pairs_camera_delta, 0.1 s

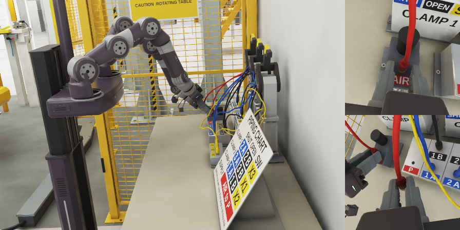R 145 -53 1825, 50 52 69, 45 52 -72, 13. L 203 -19 2004, 80 59 14, -7 31 -95, 25. Base. Camera 702, -8 -95 -31

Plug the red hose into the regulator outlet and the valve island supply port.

R: position x=+1 y=-1 z=+1 rotation rx=-2.3 ry=+0.1 rz=+0.2 grip=-13 | L: position x=-13 y=-6 z=-1 rotation rx=+0.3 ry=-0.1 rz=+1.9 | base forward=+0 left=+0 turn_left=+0.0
